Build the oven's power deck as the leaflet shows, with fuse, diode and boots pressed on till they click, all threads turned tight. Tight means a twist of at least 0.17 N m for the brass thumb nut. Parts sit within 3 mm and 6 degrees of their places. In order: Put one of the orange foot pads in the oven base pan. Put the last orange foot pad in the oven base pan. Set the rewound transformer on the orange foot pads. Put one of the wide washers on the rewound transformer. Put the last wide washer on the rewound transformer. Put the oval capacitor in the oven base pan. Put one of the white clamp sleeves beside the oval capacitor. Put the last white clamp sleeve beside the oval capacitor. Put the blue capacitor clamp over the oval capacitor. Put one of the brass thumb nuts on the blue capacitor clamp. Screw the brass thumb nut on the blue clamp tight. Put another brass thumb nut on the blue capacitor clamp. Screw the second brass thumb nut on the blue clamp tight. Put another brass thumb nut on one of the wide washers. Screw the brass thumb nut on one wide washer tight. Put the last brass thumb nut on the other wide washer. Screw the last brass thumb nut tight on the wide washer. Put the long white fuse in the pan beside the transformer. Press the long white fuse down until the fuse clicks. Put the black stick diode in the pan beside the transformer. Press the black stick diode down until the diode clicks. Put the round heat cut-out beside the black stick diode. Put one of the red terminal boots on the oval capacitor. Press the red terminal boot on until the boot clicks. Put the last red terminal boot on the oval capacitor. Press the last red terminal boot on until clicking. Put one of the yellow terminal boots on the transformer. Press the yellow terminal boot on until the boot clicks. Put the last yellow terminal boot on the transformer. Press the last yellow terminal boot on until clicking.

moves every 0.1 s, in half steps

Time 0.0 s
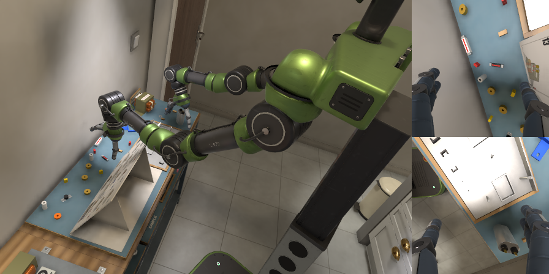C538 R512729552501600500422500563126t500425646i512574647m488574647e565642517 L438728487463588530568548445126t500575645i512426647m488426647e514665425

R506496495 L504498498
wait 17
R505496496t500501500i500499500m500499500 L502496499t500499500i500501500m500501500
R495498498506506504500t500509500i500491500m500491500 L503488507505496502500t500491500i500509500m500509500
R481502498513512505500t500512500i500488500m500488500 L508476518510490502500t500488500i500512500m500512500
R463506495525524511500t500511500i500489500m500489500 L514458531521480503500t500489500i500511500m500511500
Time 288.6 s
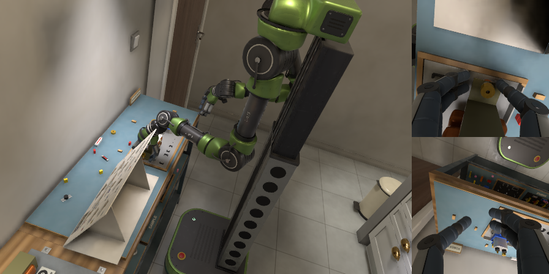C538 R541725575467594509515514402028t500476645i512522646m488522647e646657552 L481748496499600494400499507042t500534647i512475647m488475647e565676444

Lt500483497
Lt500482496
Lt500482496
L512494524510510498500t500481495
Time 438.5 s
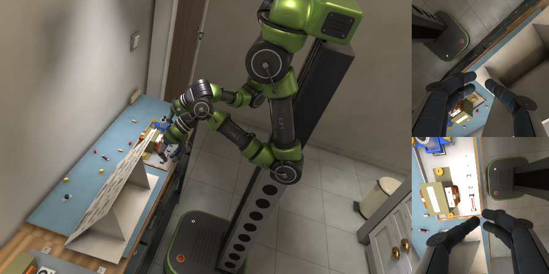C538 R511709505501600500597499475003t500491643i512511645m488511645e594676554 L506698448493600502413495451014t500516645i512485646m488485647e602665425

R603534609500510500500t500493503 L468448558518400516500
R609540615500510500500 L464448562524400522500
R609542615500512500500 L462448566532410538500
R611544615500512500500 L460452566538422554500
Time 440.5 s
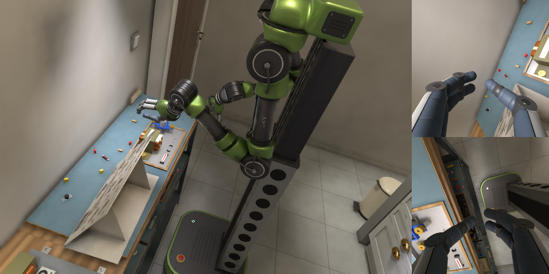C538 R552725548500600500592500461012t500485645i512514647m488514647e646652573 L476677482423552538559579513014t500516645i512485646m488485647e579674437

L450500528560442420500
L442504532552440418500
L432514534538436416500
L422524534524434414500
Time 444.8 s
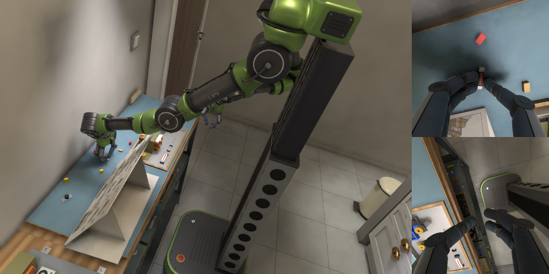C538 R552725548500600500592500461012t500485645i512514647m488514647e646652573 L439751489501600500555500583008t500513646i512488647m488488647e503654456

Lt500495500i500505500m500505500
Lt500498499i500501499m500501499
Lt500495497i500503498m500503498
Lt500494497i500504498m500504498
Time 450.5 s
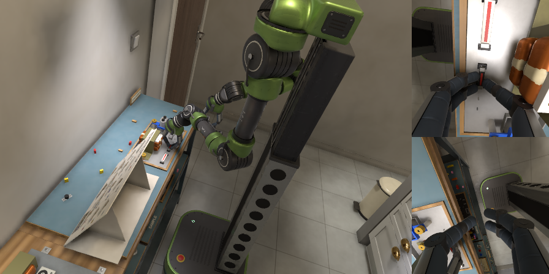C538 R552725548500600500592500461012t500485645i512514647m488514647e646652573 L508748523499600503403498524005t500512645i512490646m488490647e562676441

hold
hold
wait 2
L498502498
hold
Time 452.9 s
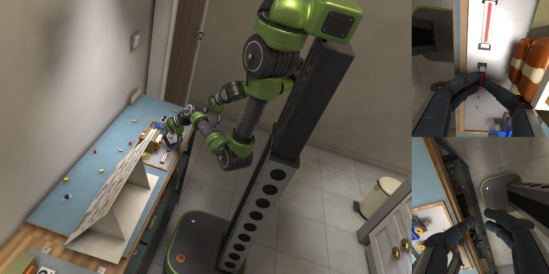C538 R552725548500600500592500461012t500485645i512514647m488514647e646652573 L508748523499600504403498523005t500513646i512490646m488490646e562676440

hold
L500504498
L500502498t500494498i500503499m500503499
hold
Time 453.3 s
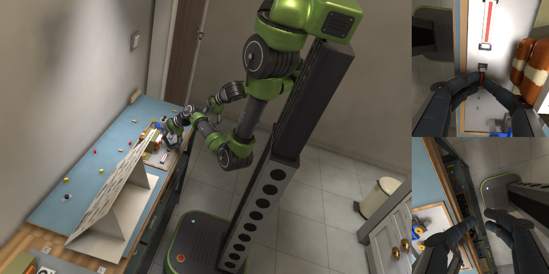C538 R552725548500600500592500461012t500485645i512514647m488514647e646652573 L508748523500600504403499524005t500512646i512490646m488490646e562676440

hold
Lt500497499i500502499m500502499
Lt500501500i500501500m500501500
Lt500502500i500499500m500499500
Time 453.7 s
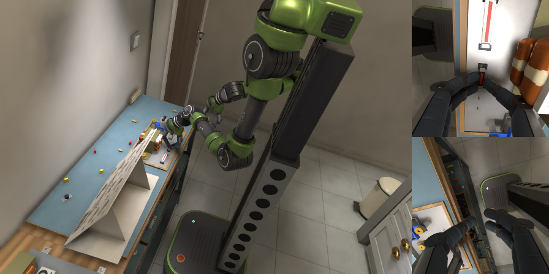C538 R552725548500600500592500461012t500485645i512514647m488514647e646652573 L508748523500600504403499524006t500513646i512490646m488490647e562676440

Lt500503500i500497500m500497500
Lt500503500i500496500m500496500
hold
Lt500502500
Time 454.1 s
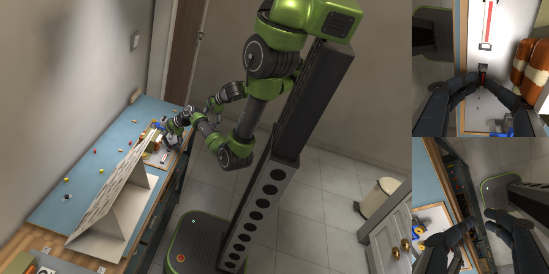C538 R552725548500600500592500461012t500485645i512514647m488514647e646652573 L508748523500600504403499524013t500516646i512487646m488486647e562676440

hold
hold
Lt500501500
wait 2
Lt500494500i500505500m500505500
hold
Lt500494500m500505500
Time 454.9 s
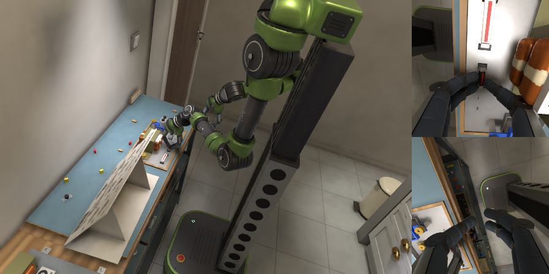C538 R552725548500600500592500461012t500485645i512514647m488514647e646652573 L508748523500600504403499524007t500514646i512490647m488489647e562676440

Lt500499499i500505500m500506500
Li500501500m500506500
Lt500495498i500502499m500502499
Lt500491497i500503498m500503497
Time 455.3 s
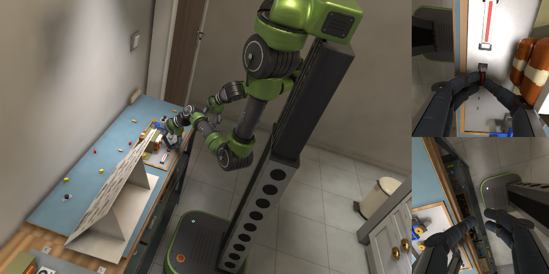C538 R552725548500600500592500461012t500485645i512514647m488514647e646652573 L508748523500600504403499524006t500514646i512491647m488491647e562676440

Lt500487495i500506497m500505496
Lt500489496m500506497
Lt500491497i500505498m500505498
Lt500494498i500504499m500504499
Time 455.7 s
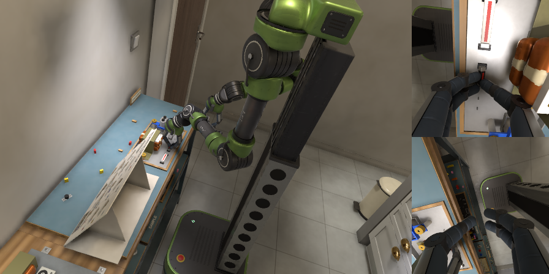C538 R552725548500600500592500461012t500485645i512514647m488514647e646652573 L508748523500600504403499524000t500508644i512492646m488492646e562676440

Lt500498500i500504499m500503499
hold
hold
hold
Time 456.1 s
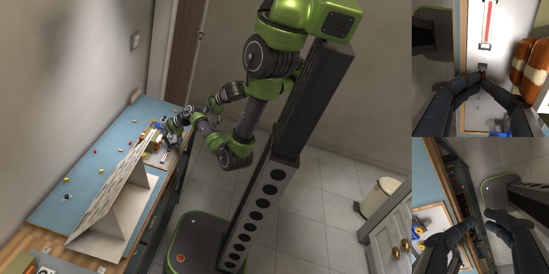C538 R552725548500600500592500461012t500485645i512514647m488514647e646652573 L508748523500600504403499524000t500509645i512492646m488493646e562676440

L500498498
L500496498
L500492498t500498499i500503498
L500490498t500497499i500504498m500503499
L500490498
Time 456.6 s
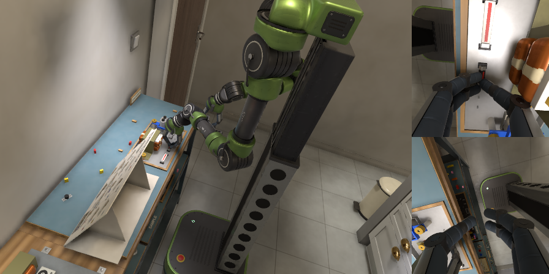C538 R552725548500600500592500461012t500485645i512514647m488514647e646652573 L508747523500600504403499524000t500507644i512495645m488495645e562676440

Lt500497499i500501500
Lt500497498i500501500m500502499
Lt500496498i500502500
Lt500496498i500503499m500503499
Lt500496498m500503499
L500496498
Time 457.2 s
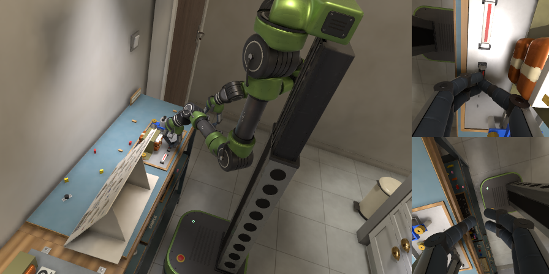C538 R552725548500600500592500461012t500485645i512514647m488514647e646652573 L508747523500600504403499524000t500505643i512496645m488496645e562676440

L500486498t500498500i500501500m500501500
L500468496t500501501i500498501m500499501
L498442498
L492416498500496500500i500499500
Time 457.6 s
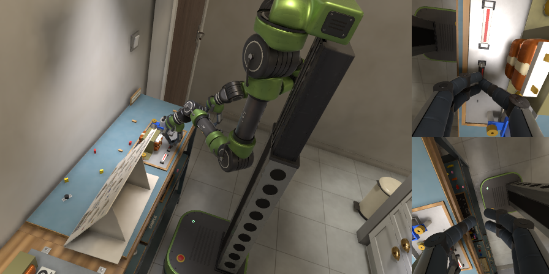C538 R552725548500600500592500461012t500485645i512514647m488514647e646652573 L508742523500600504403499524000t500506644i512494646m488495646e563676440

L468396504500482500500t500498500i500501500m500501500
L438388512500466498500t500495498i500504498m500504498
L400406521500448496500t500494497i500505498m500505498
L368434531500438496500t500497499i500503499m500503499
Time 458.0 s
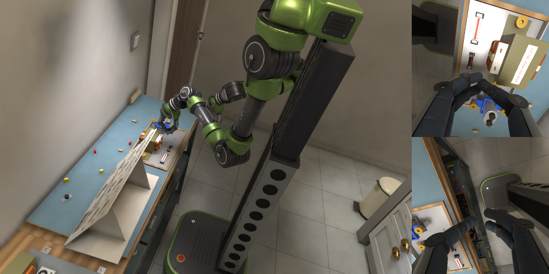C538 R552725548500600500592500461012t500485645i512514647m488514647e646652573 L498726525500600505400500506000t500504643i512495645m488496645e560676445

L362466535500442496500t500501500i500500501m500501500
L396484525500460498500
hold
Lt500499500
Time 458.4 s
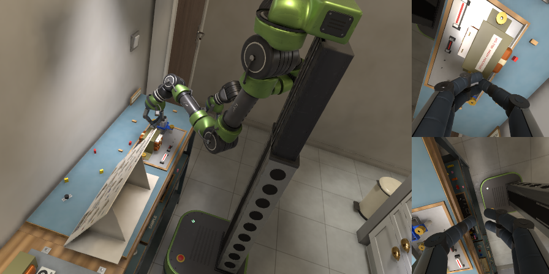C538 R551725548500600500592500461012t500485645i512514647m488514647e646652573 L482723529501600504401502485000t500506644i512495646m488496646e550674458

Lt500499500
hold
hold
hold
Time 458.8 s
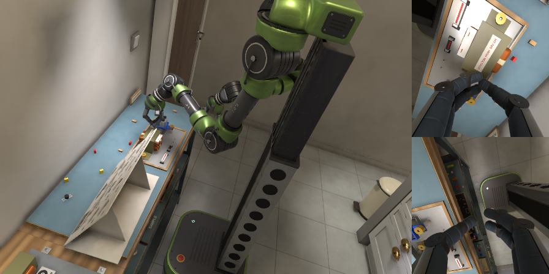C538 R552725548500600500592500461012t500485645i512514647m488514647e646652573 L482723529500600505401501484000t500505644i512495646m488496646e549674459

R490498492t500497500i500503500m500503500 L498484494504500504500
R476498484500502502500 L496472488508496506500t500502500i500498500m500498500
R454506468498506504500t500498500 L488464474514480510500t500508501i500493500m500492501
R434518454496512506500i500501500 L480466460518458512500t500511501i500490500m500489501
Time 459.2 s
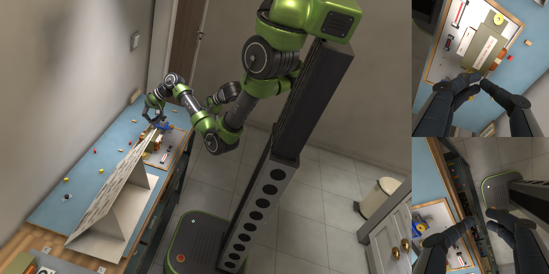C538 R548725546499600499591501459018t500482645i512517647m488517647e643654573 L481719527497600509402499480001t500510645i512492646m488492646e550674457

R410534438494516510500 L468474446522430512500t500510501i500491501m500490501
R390546425492520512500 L460480436524408510500
R376556417490522512500 L454486430526394506500
R370558415490524512500 L452492424526388500500
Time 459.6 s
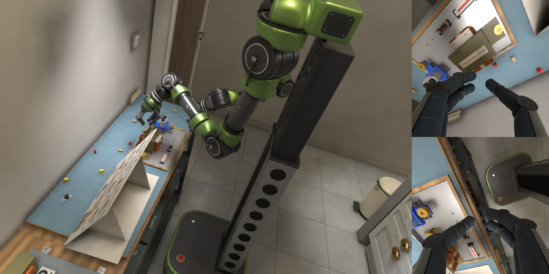C538 R531732535493600496586504450018t500482645i512517647m488517647e628665570 L475716518486597518422500438016t500517645i512485647m488484647e552675454

R372560415490524512500 L452494422528386498500i500499500
R380556419490524512500 L450496422528386496500
R396552429490522512500 L450496422528386494500
R414546442492518510500 L450496420528386492500
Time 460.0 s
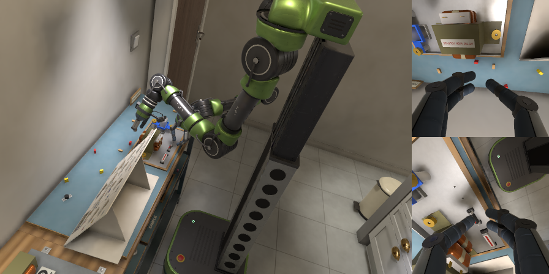C538 R513741523487599492579506439018t500482645i512517647m488517647e609673561 L467716507476595521471514405017t500517645i512484647m488484647e549674454

R440538460494512508500 L450498418534388496500
R462530474496508506500 L450500416540392500500
R482518486 L450502416544394506500
L450502416546394506500
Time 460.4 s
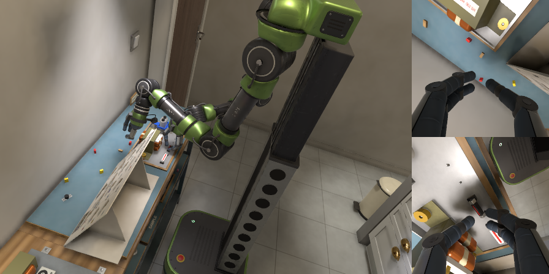C538 R506746519483598490576506436018t500482645i512517647m488517647e601675557 L459716494463590523526534410017t500517645i512484647m488484647e546674452

L450502418548394504500
L450502420548394502500
L450502424548392496500
L452502426548392492500
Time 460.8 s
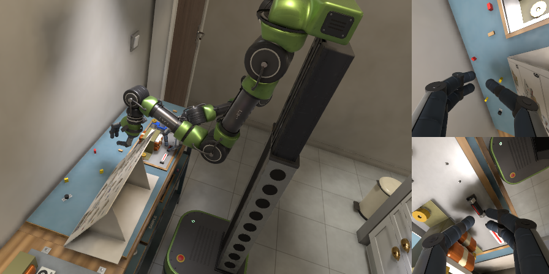C538 R506746518483598490576507436018t500482645i512517647m488517647e601675557 L451717482450584521568553449017t500517645i512484647m488484647e546675448

L452502428546392486500
L452502428544392482500
L452504428542392476500
L452504428538392470500
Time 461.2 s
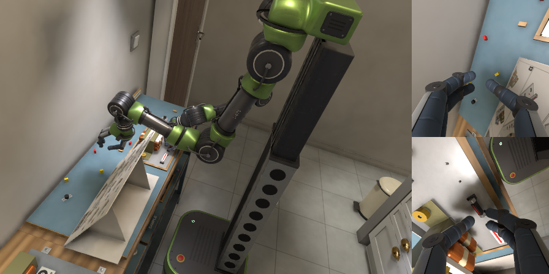C538 R506746519483598490576507436018t500482645i512517647m488517647e601675557 L443717471449585511586551507017t500517645i512484647m488484647e541674447

R502500500 L450504426536394464500
L448506426532396458500
L448508426530396456500
L448508426528396458500
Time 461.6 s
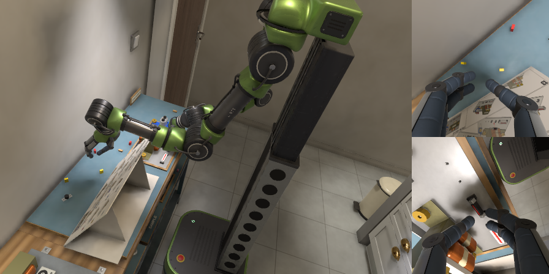C538 R506746519483598490576507436018t500482645i512517647m488517647e601675557 L435719459464593502575527560017t500517645i512484647m488484647e529670444

L450510428526392466500
L452510428524388474500
L456514432522384480500
L458516434520384484500
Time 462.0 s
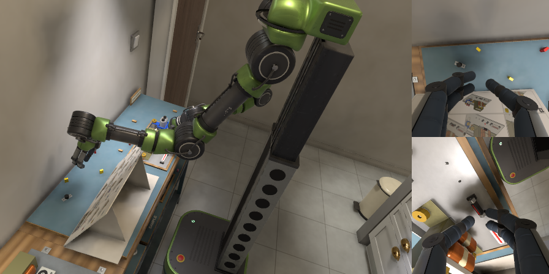C538 R506746518483598490576507436018t500482645i512517647m488517647e601675557 L427721448479598498530509595017t500517645i512484647m488484647e521667440

L458520438516382484500
L458524440514382484500
L460532444510382484500
L462540446508384482500
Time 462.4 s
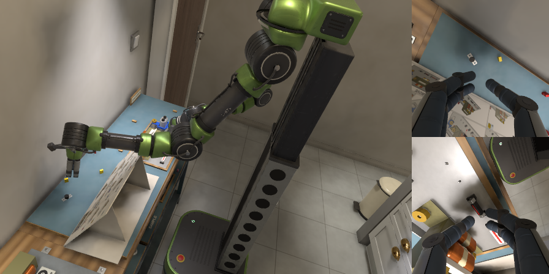C538 R506746518483598490576507436018t500482645i512517647m488517647e601675557 L421725439491599495469502595017t500517645i512484647m488484647e518665436

L466556452504388482500
L470570460500398482500
L480584472498424484500
L488588482498452488500
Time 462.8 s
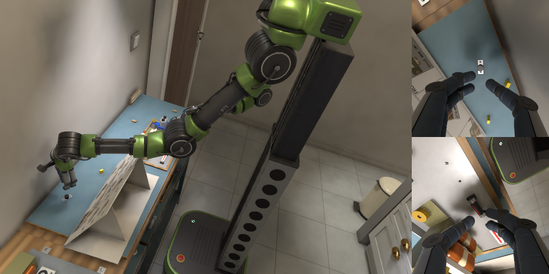C538 R506746518483598490576507436018t500482645i512517647m488517647e601675557 L416736432504600495427506568017t500517645i512484647m488484647e512662435

L496578492
L500558498498490496500
L502534500
hold
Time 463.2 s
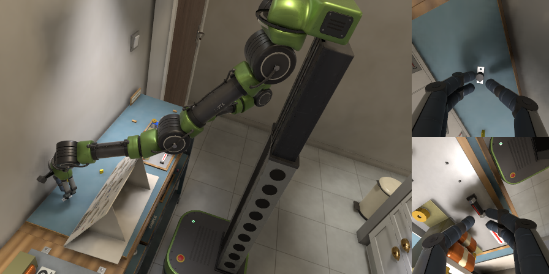C538 R506746518483598490576507436018t500482645i512517647m488517647e601675557 L416745432507600495422509563017t500517645i512484647m488484647e506658435

hold
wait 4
L504498502
L506496504
hold
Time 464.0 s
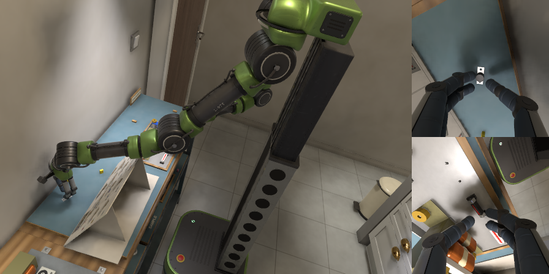C538 R506746518483598490576507436018t500482645i512517647m488517647e601675557 L416746432507600494422509563017t500517645i512484647m488484647e506658435

hold
hold
hold
R502508502
R502516504498502500500
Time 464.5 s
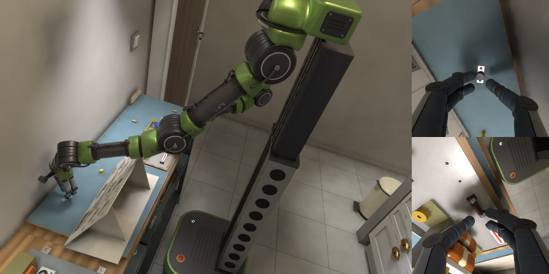C538 R506747518483598490576507436018t500482645i512517647m488517647e601675557 L416746432507600494423509563017t500517645i512484647m488484647e507658435

R502520504
R502518502
R502514502
hold
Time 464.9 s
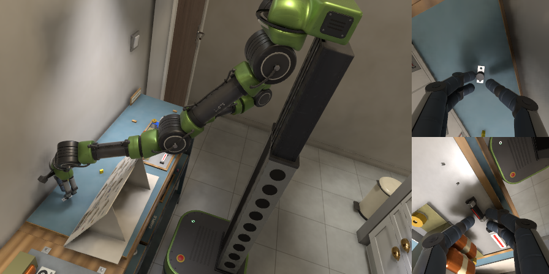C538 R506749519483598489576506435017t500482645i512517646m488517647e601675557 L416746432507600494423509563017t500517645i512484647m488484647e507658435

hold
hold
Rt500504500i500498501m500495500
R502506502t500505500i500497501
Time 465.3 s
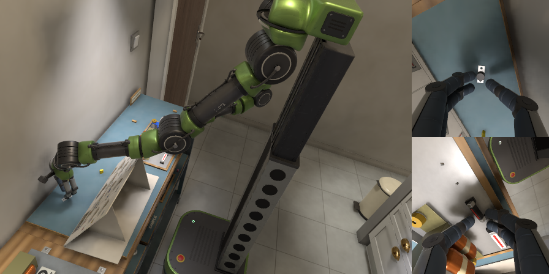C538 R506749519483598489576506435016t500483645i512516646m488517647e600675556 L417746432507600494422509563017t500517645i512484647m488484647e507658435

Rt500505500m500495500
Rt500505500i500497501m500494500
Rt500505500i500497501m500494500
Rt500501500m500494500
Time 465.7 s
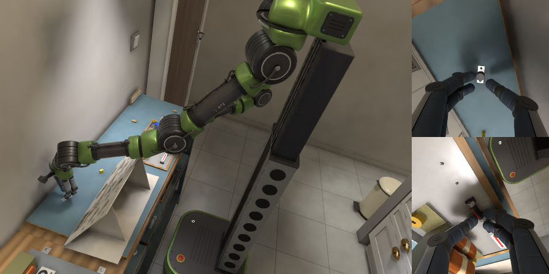C538 R506749518483598489576506435006t500488646i512512646m488510647e600675556 L416746432507600494423509563017t500517645i512484647m488484647e507658435

Rt500499500i500497501m500494500
Rt500509496i500496499m500494497
Rt500524487i500485493m500484491
Rt500535476i500475487m500476484
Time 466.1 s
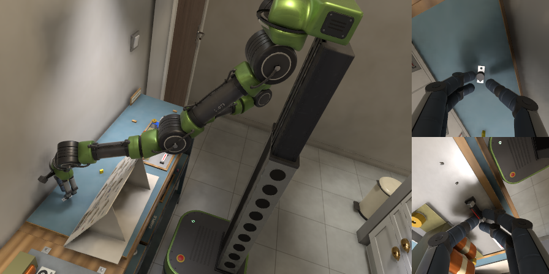C538 R506749518483598489576506435000t500490645i512512645m488504646e600675556 L416746432507600494422509563017t500517645i512484647m488484647e507658435

Rt500536474i500471484m500474483
Rt500527481m500475483
Ri500474486m500476485
Rt500526481i500473485m500476484
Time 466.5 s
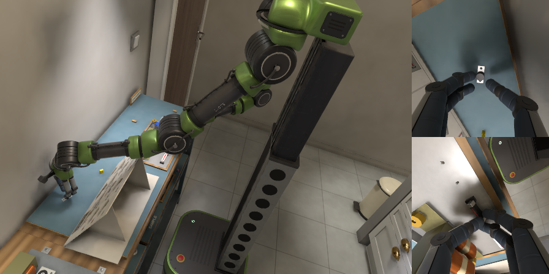C538 R506749518484598489576506435000t500497641i512512646m488504645e600675556 L416746432507600494422509563017t500517645i512484647m488484647e507658435

Rt500527481
Rt500527480i500472484m500475483
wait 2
R504504504
R504502506
R504498506
R504494506
R504490506
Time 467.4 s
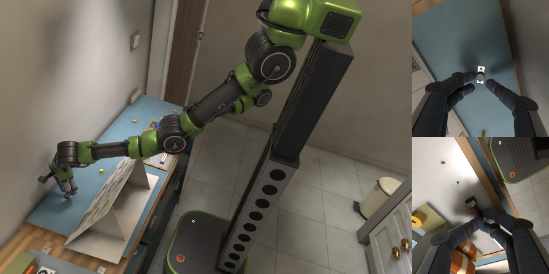C538 R506749518484598489576505435000t500497641i512512646m488504645e601675556 L416746432507600494422509563017t500517645i512484647m488484647e507658435

R506484506
R506480504
R506478502
R504484500t500522485i500477488m500485490
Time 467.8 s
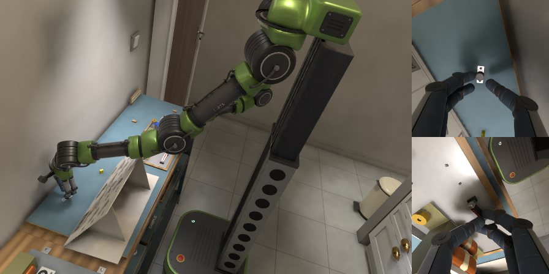C538 R506747519483598489576506435000t500499640i512511645m488498642e601675557 L416746432507600494423509563017t500517645i512484647m488484647e507658435

Rt500518489i500481491m500489493
R500496500t500513493i500485494m500493496
Rt500509496i500489496m500496498
hold
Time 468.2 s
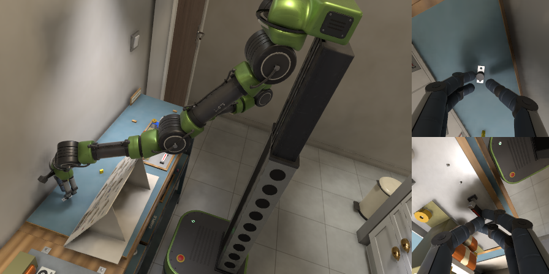C538 R506746519483598490576506435000t500498641i512511645m488500643e601675557 L416746432507600494423509563017t500517645i512484647m488484647e507658435

hold
Rt500510495i500488495m500493496
Ri500487495m500492496
Rt500511494
R504498502t500512493i500486494m500491495
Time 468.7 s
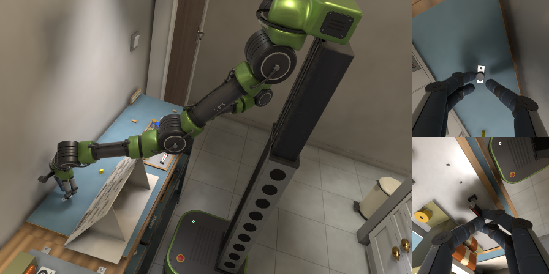C538 R506746519483598490576506435000t500498641i512511646m488501644e601675557 L416746432507600494422509563017t500517645i512484647m488484647e507658435

hold
hold
hold
R508498508498502504500
R514498518496502506500
